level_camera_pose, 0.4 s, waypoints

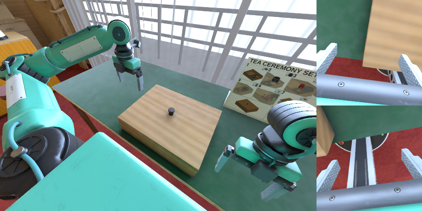R 231 378 73, -16 95 -25, 83 -1 -56, 110. L -128 308 442, 0 100 0, 82 0 -57, 110. Base. Camera 532, 0 72 70, 100 0 0
R558594268484595475583499444110 L468577360500600500582500443110 B500500500

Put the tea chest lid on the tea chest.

done
